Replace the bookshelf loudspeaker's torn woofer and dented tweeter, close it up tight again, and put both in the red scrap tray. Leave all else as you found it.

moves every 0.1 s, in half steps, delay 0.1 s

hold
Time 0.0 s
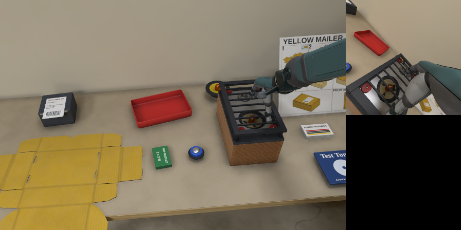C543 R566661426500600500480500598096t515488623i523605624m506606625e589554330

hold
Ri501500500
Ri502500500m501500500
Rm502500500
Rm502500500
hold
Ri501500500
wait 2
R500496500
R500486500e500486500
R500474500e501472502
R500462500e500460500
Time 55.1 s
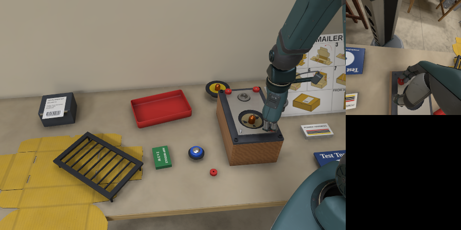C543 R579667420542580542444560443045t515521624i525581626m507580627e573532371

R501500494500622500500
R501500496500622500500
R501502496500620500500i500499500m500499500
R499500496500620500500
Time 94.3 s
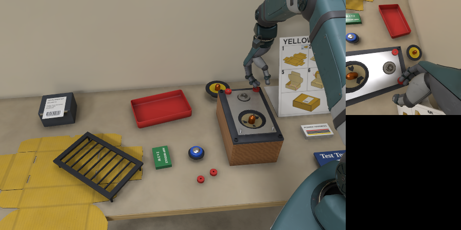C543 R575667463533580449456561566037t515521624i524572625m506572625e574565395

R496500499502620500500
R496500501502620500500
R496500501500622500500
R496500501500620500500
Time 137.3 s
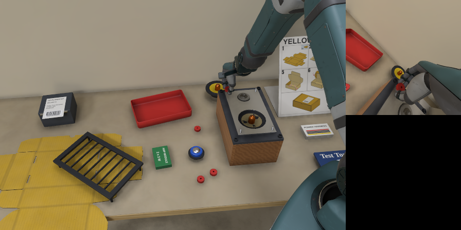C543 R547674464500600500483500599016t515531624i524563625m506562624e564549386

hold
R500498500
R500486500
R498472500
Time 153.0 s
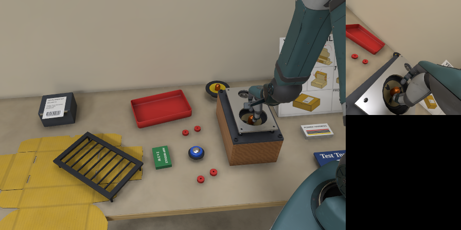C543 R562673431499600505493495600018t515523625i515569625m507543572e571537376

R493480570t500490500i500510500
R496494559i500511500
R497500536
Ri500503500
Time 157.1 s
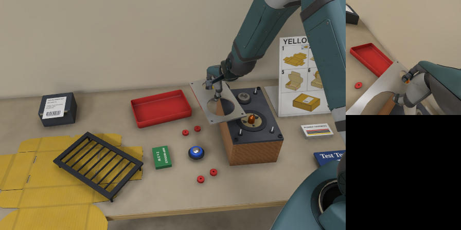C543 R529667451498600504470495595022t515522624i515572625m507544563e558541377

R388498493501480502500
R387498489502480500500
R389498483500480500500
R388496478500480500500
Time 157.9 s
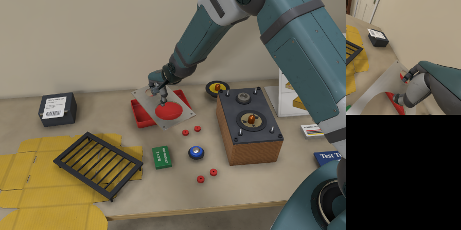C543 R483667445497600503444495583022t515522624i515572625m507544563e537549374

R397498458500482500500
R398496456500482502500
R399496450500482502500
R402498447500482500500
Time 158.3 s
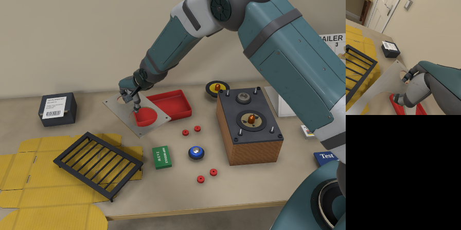C543 R461667436496600503434495575022t515522624i515572625m507544563e528553371

R405498443500482500500
R406500440500482502500
R409504436500484502500
R413514437500484502500
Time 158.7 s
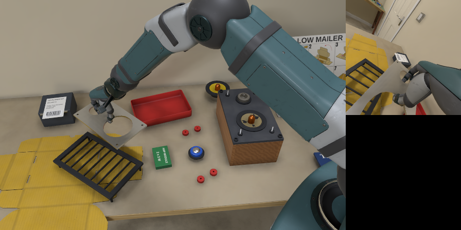C543 R440668425496600502424495565022t515522624i515572625m507544563e519558366

R426540442500486500500
R442566453500488500500
R465588469
R483594485500496502500
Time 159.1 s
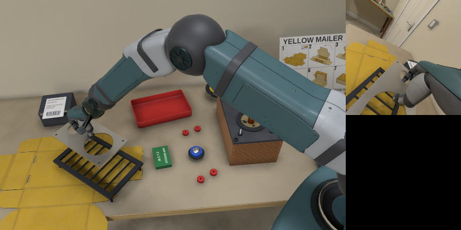C543 R426678414496600502418496558022t515522624i515572625m507544563e510568362

R495578495
R500554498
R502526499
hold
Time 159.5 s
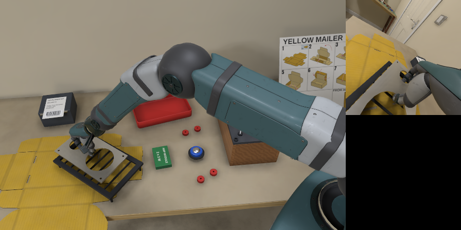C543 R425694413496600502418495557022t515522624i515572625m507544563e506581363

hold
R500496502500500500500
hold
hold
hold
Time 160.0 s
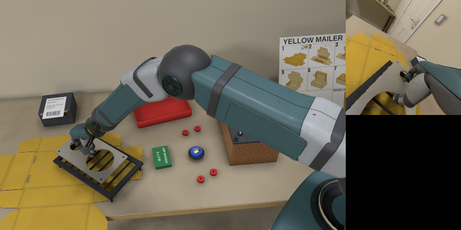C543 R425694413495600502418495557022t515522624i515572625m507544563e506582363

R500512500
R500526502
R500526502
R501516502
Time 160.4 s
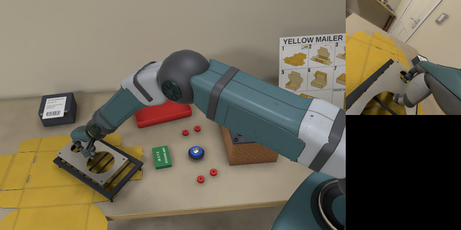C543 R424698413496600502418495557022t515522624i515572625m507544563e506585363

R500504500
hold
hold
hold
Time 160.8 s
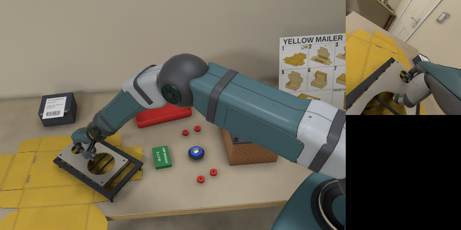C543 R424699413495600502418495557022t515522624i515572625m507544563e505587363

R502500500t500511498i501489498
Rt500499500i500499500
Rt500498500i500502500
Rt500496500i500504500
Rt500496500i500504500
Rt500497500i500503500
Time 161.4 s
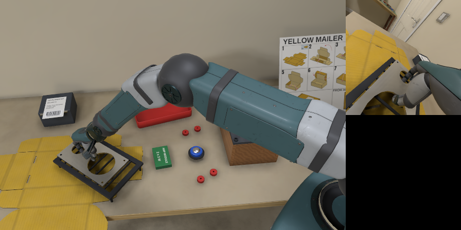C543 R425699413495600502418495557027t515518624i515575625m507544563e506587364

Rt500498500m500499504
Rm500500506
R500492500i500501500m500500506
R500480500m500500506
R500460500m500500505
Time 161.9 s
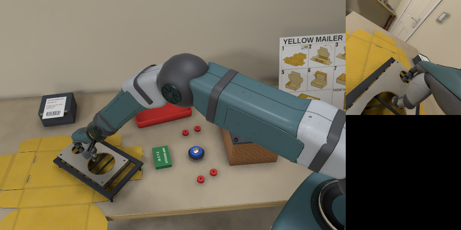C543 R425699413495600502418495557030t515516624i515578625m507544569e506587363

R500440500
R502422500t500505500i500495500m500500502
R503406503
R517402513500502500500t500505500
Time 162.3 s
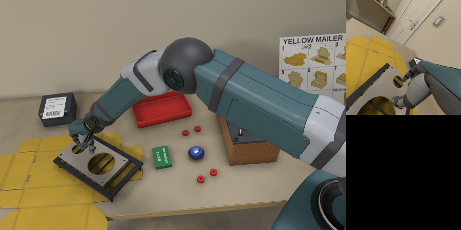C543 R425687413495600502418495557029t515516624i515577625m507544574e507577362

R535408523500506500500t500501500i500499500
R557430537499510498500t500505499i501495499
R575458547499514498500t500502500i500497500
R586480552499516498500t500507499i501493499m500500499
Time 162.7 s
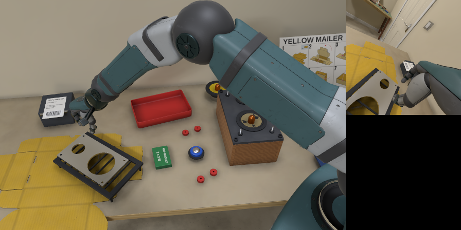C543 R432668418495600502420495560022t515521624i515573625m507544574e514561362

R592492552500516498500t500500501i500500501m499500500
R597498551500516498500t500507499i500494499m500500499
R598500547500516498500t500498501i500503501m500500501
R599500543499516498500t500498500i500502500
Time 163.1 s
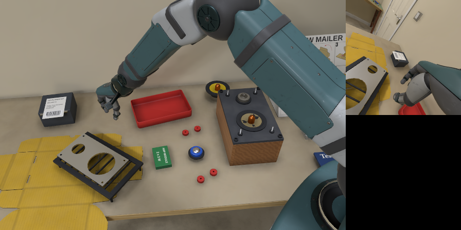C543 R451665428496600502428496569016t515525624i516568625m506543573e523553366

R601500540499518498500
R602500536500518500500t500498500
R603502532500518500500
R606500528499518498500
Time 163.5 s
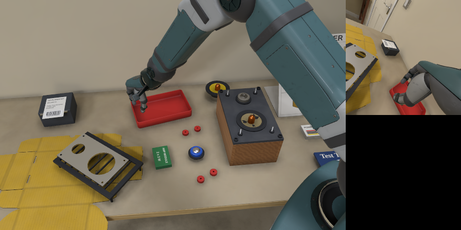C543 R472665436497600502437496578019t515523624i516570625m506543574e532548370

R607500525499518498500
R608500521499518498500
R607500516500518498500
R609500510500518498500
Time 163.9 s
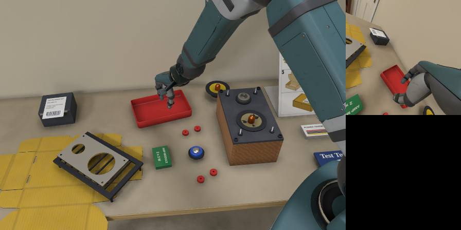C543 R494665441498600502448497586019t515523624i516570625m506543574e541543372

R610500507499518498500
R609500500499520498500
R608500496498520500500
R609500492499520498500
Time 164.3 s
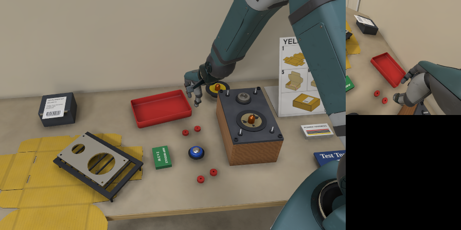C543 R517665441499600502461498592019t515523624i516570625m506543574e551539373

R610500488499520498500
R607500483499520498500
R607500477498520500500
R606502473498522500500
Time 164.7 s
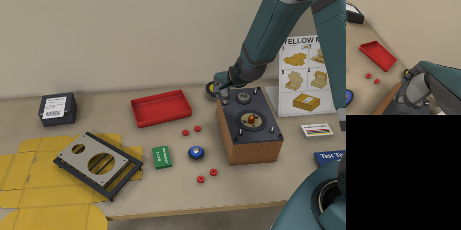C543 R539665438499600501475499597019t515523624i516570625m506543574e561535372

R600504469500520498500
R583514471500516498500
R554524481498510500500
R527524490498506500500
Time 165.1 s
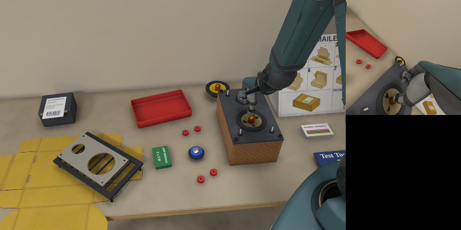C543 R559667432500600501489499599019t515523624i516570625m506543574e570532371

R511512499
hold
hold
hold
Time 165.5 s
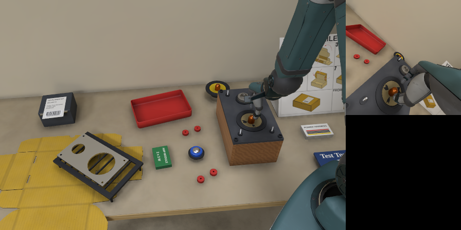C543 R562670430500600500492500600019t515523624i516570625m506543574e571534373

hold
hold
hold
R500512500
R500524500
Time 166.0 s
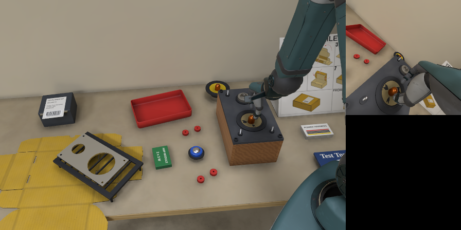C543 R563670430500600500492500600019t515523624i516570625m506543574e571534373

R500530502
R500530502
R500526500
R500518500
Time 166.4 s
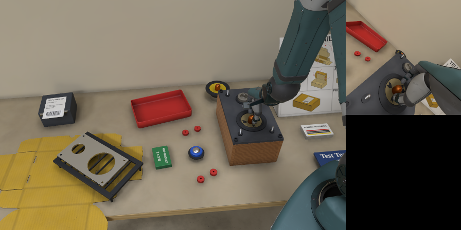C543 R563676431500600500492500600019t515523624i516570625m506543574e571538377

hold
R500502500
Rt500505500i499497500
hold
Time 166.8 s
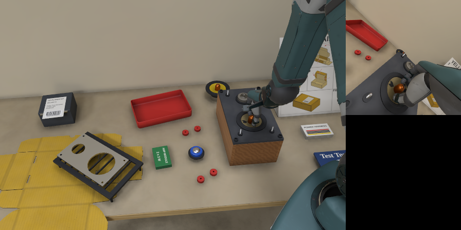C543 R563678431500600500492500600019t515523624i516570625m506543574e571540379

Rt500505500i500497500
Rt500504500i500496500
Rt500504500
Rt500499500i500496500
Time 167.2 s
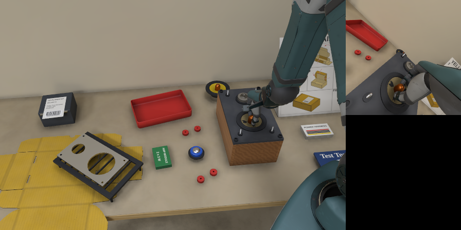C543 R563678431500600500492500600012t515529625i515566625m506543574e571540379

Rt500499500i500496500
Ri500496500
Ri500496500
Rt500505499i500497499
Rt500510498i501493498m500500497
Rt501511497i502492497
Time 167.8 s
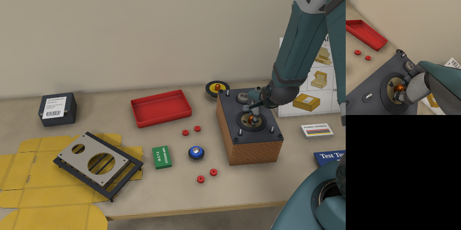C543 R563678431500600500492500600010t515529624i515562625m506543574e571540379

Ri502491497m500500497
Rt501510497i502490497m500500497
Ri501490497m500500497
Rt501511497m500500497
Ri501489497m500500497
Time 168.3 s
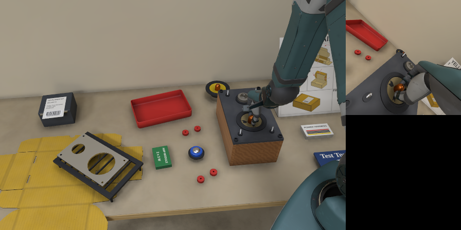C543 R563678431500600500492500600008t515530624i516562625m507544570e571540379

R500496500m500500497
R500478500t501512497m500500497
R500458500i502488496m500500497
R500444498t501514496i502487495m500500497
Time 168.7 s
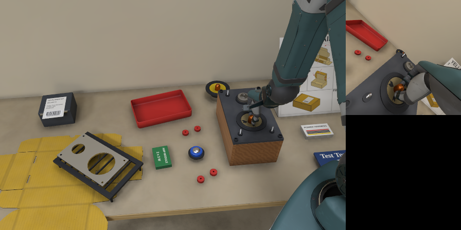C543 R563677431500600500492500600008t515530624i515562625m507544566e571539378

R499436498t501515496i502485495m500501498
R490430500500498500500t502517495i503484494
R474430496500494500500m500501499
R444442486500486500500
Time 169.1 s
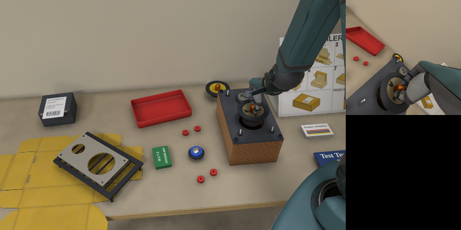C543 R562664431500600500491500600008t515530624i515561625m507545563e571530368

R415458479500478500500
R398478473500474500500
R393492465500472500500
R393496457500472500500
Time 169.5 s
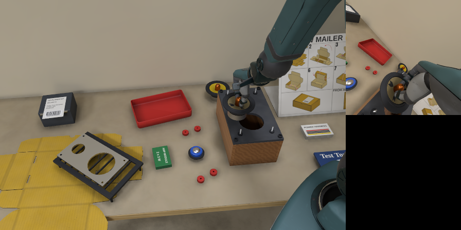C543 R546655427500600500477500597008t515530624i516561625m507545563e566525359

R393498451500472502500
R396498445500472502500
R397500441498472500500
R400498436498472501500
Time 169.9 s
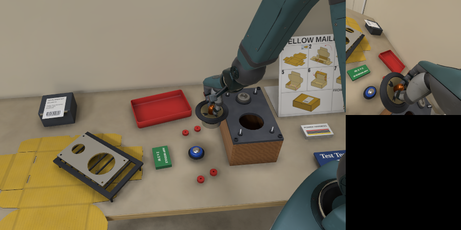C543 R525655417500600501457500590008t515530624i516561625m507545563e558524356

R404498429500472502500
R408500424500472502500
R413506421500472502500
R422526423500474502500
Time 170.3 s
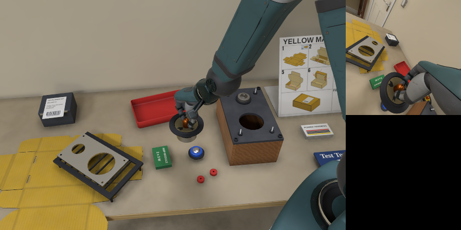C543 R505655404501600500439500580008t515530624i516561625m507545563e550524351

R435550430500476500500
R455576450500484500500
R473598469500492502500
R487610485
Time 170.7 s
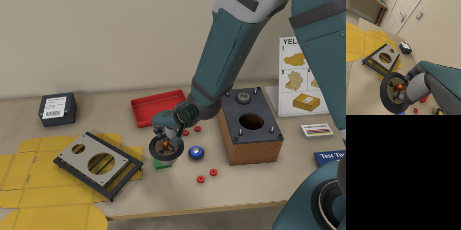C543 R492665391501600500427500568008t516530624i516561625m507545563e538530352

R496610493
R500598498500500500500
R500584498
R500558498
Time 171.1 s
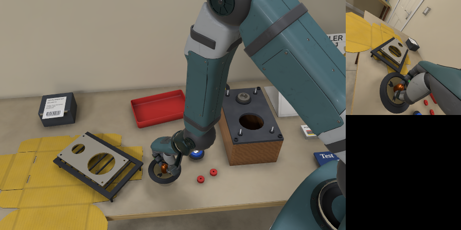C543 R491685389500600500426500568008t516530624i516561625m507545563e525548363

R500534498
R502512500
hold
hold
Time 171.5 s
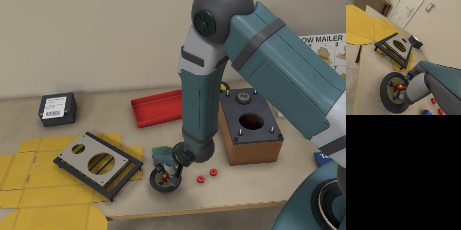C543 R491697389500600500426500567008t516530624i516561625m507545563e521556367

hold
R500502500t501509498i501492498
Rt500499500i500499500
Rt500498500i500502500
Rt500496500i500504500
hold
Rt500497500i500503500
hold
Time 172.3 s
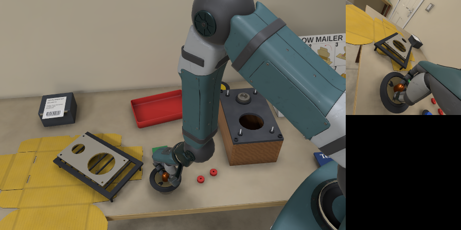C543 R491697389500600500426500567013t515527624i516565625m507545563e521556367

Rt500498500i500502500
R500492500
R500478500
R500460500m500499504
R500440500i499501500m500499506
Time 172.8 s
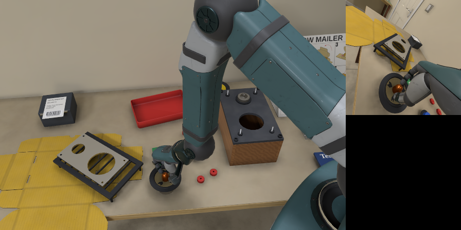C543 R491694389500600500426500567016t515525624i516567625m507545563e521555366

R500420502t500498500i499504500m500500506
R500404506m499500506
R501404523500504500500m500500502
R501416548500510500500m500500502
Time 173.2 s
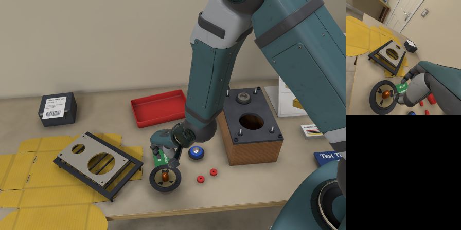C543 R491679389500600500426500568019t515524624i515570625m507544569e529540359

R502442575498514500500m500500502
R505470596500516500500
R511490606500518500500m500500502
R517498607500518500500m500500502
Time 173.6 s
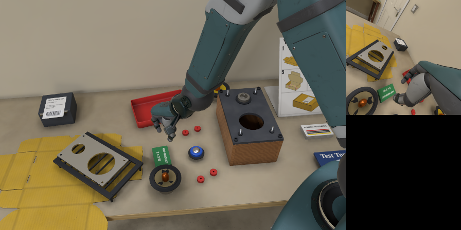C543 R491665407500600500434500575020t515523624i515571625m506544572e538533358

R525500607500518500500
R529500606502518500500
R534500603502516500500
R540500603500516500500
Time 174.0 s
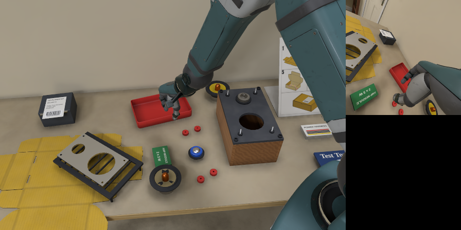C543 R496665429500600500445500584020t515523624i515571625m506544574e541538366

R545500602500518500500
R547500600502518500500
R552500597502516500500
R555500594502516500500
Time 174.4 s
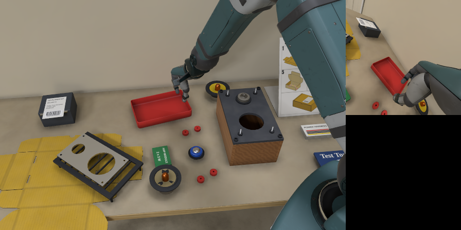C543 R506666450500600500456500590020t515523624i515571625m506544574e546544375

R559500593502516500500
R564500592500516500500
R567500587500516500500
R570500585502516500500
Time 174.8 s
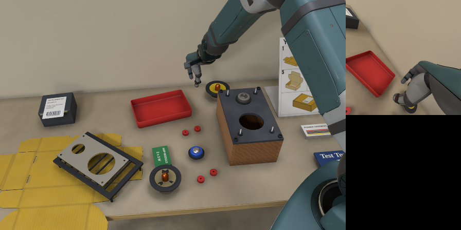C543 R518666470500600499467501595020t515523624i515571625m506544574e551551383

R572500582502514500500
R575504578500514498500
R575520572500514500500
R569542564502512500500
